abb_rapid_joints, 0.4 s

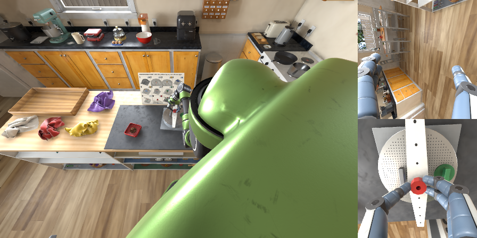R joints 47 17 87 40 -96 104, 469 -537 142, 0 1 -100, -81 -59 0, 21, tips 0 -19 145, 12 18 146, -12 20 147. L joints 30 -17 140 0 -107 0, 408 407 267, 71 41 -57, -49 -28 -82, 126, tips 0 75 145, 12 -74 147, -12 -74 147. Torso joints 768. Base. Head -54 56. Camera 75 -60 922, 33 -45 -83, -81 -59 0
T_ROB_R: MoveAbsJ [47.2,16.9,86.7,40.0,-96.4,104.2], vmax, fine, tool0;
T_ROB_R: g_MoveTo 20.8;
T_ROB_R: Set_thumb [0.0,-19.0,144.8];
T_ROB_R: Set_index [11.5,18.0,145.7];
T_ROB_R: Set_middle [-11.5,19.9,146.8];
T_ROB_L: MoveAbsJ [29.8,-17.5,139.8,-0.1,-106.9,0.2], vmax, fine, tool0;
T_ROB_L: g_MoveTo 126.1;
T_ROB_L: Set_thumb [0.0,75.2,145.4];
T_ROB_L: Set_index [11.5,-74.1,146.5];
T_ROB_L: Set_middle [-11.5,-74.1,146.5];
Set_torso [768.3];
Set_base [0.0,0.0,0.0];
Set_head [-53.8,55.8];

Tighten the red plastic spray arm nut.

T_ROB_R: MoveAbsJ [42.0,8.8,97.9,13.5,-69.1,159.8], vmax, fine, tool0;
T_ROB_R: g_MoveTo 6.1;
T_ROB_R: Set_thumb [0.0,-11.5,142.3];
T_ROB_R: Set_index [11.5,13.9,144.6];
T_ROB_R: Set_middle [-11.5,11.6,144.9];
T_ROB_L: MoveAbsJ [29.8,-17.5,139.7,-0.1,-106.9,0.2], vmax, fine, tool0;
